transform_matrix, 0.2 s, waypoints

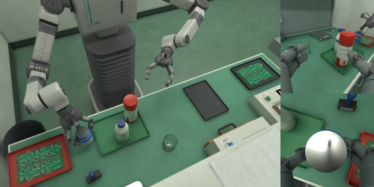R 653 -324 97, 41 16 -90, 36 -93 0, 59, tips 0 -40 145, 12 36 146, -12 37 146. L 559 77 180, 73 -67 -15, -68 -73 0, 82, tips 0 50 145, 12 -49 147, -12 -49 147. Camera 1022 -248 886, -50 25 -83, 41 91 3
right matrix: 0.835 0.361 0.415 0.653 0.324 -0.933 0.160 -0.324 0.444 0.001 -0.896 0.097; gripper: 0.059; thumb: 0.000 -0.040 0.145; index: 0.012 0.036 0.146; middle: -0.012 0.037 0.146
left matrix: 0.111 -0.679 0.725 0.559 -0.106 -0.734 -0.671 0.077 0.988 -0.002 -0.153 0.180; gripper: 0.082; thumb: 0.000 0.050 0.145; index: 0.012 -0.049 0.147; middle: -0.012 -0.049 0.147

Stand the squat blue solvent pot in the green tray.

right matrix: 0.844 0.337 0.418 0.631 0.302 -0.942 0.149 -0.281 0.443 0.001 -0.896 0.107; gripper: 0.044; thumb: 0.000 -0.017 0.140; index: 0.012 0.018 0.143; middle: -0.012 0.018 0.143
left matrix: 0.111 -0.679 0.725 0.558 -0.105 -0.734 -0.671 0.077 0.988 -0.002 -0.153 0.181; gripper: 0.083; thumb: 0.000 0.051 0.146; index: 0.012 -0.050 0.147
